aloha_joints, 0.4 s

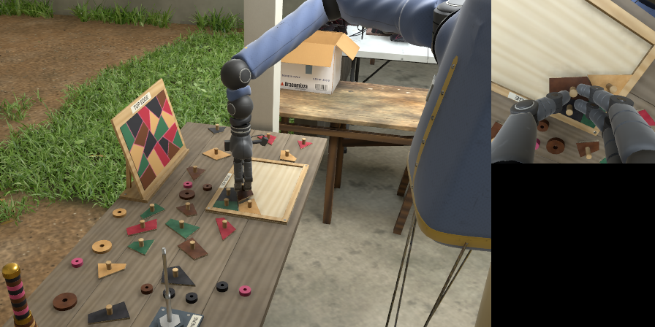R joints 85 59 -109 112 -69 -11 33, 628 -386 54, -1 0 -100, -31 95 1, 8, tips 0 -16 176, 15 15 178, -15 13 178. Torso joints 832. Base. Camera 357 1131 966, 15 -87 -48, -99 -17 0
[1.482, 1.034, -1.898, 1.959, -1.212, -0.190, 0.579, 0.05, 0.000, -0.016, 0.176, 0.015, 0.015, 0.178, -0.015, 0.013, 0.178, 0.832, 0.000, 0.000, 0.000]

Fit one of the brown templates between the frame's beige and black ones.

[1.482, 1.040, -1.897, 1.959, -1.214, -0.187, 0.582, 0.04, 0.000, -0.015, 0.176, 0.015, 0.014, 0.177, -0.015, 0.013, 0.177, 0.831, 0.000, 0.000, 0.000]
